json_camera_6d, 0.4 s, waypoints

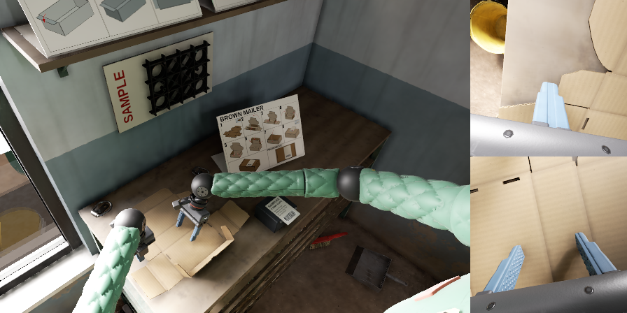R -183 277 1148, -36 84 40, -71 -53 47, 72. L -324 346 1055, -7 71 70, 70 -46 54, 0. Base. Camera 1026, 7 -72 -69
{"right": {"position": [-0.183, 0.277, 1.148], "rotation": [-0.608, 0.110, -0.786, -0.706, -0.528, 0.473], "gripper": 0.072}, "left": {"position": [-0.324, 0.346, 1.055], "rotation": [-0.706, -0.530, 0.470, 0.704, -0.460, 0.541], "gripper": 0.000}, "base": [0.000, 0.000, 0.000]}

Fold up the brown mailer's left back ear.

{"right": {"position": [-0.183, 0.286, 1.155], "rotation": [-0.612, 0.111, -0.783, -0.705, -0.526, 0.476], "gripper": 0.072}, "left": {"position": [-0.321, 0.351, 1.067], "rotation": [-0.707, -0.526, 0.473, 0.704, -0.455, 0.546], "gripper": 0.000}, "base": [0.000, 0.000, 0.000]}
